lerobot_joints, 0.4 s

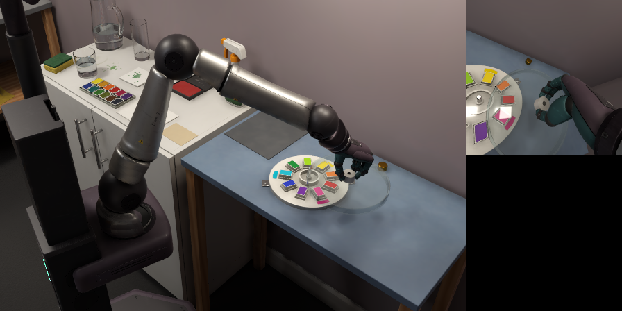R joints 0 29 -37 90 50 40 -53, 593 -204 112, 0 0 -100, 99 -10 0, 24, tips 15 27 124, 24 66 125, 6 66 125, -10 41 57, -22 41 52. Torso joints 529. Base. Camera -180 -966 1006, 39 68 -62, 87 -50 0
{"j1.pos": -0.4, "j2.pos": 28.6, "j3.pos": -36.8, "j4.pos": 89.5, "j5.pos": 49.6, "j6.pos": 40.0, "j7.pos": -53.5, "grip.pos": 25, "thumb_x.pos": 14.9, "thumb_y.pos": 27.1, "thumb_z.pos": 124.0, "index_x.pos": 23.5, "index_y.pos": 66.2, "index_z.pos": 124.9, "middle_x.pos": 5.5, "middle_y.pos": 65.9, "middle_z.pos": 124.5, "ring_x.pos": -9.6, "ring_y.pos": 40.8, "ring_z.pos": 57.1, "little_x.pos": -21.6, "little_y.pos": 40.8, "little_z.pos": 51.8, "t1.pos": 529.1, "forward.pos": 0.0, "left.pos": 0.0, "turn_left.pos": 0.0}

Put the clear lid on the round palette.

{"j1.pos": -19.5, "j2.pos": 20.6, "j3.pos": -41.1, "j4.pos": 101.8, "j5.pos": 40.0, "j6.pos": 30.4, "j7.pos": -38.9, "grip.pos": 9, "thumb_x.pos": 15.9, "thumb_y.pos": 45.2, "thumb_z.pos": 119.0, "index_x.pos": 22.5, "index_y.pos": 56.2, "index_z.pos": 122.0, "middle_x.pos": 5.5, "middle_y.pos": 56.9, "middle_z.pos": 121.4, "ring_x.pos": -10.6, "ring_y.pos": 42.2, "ring_z.pos": 55.9, "little_x.pos": -21.5, "little_y.pos": 41.7, "little_z.pos": 50.9, "t1.pos": 529.4, "forward.pos": -0.2, "left.pos": 0.1, "turn_left.pos": 0.0}
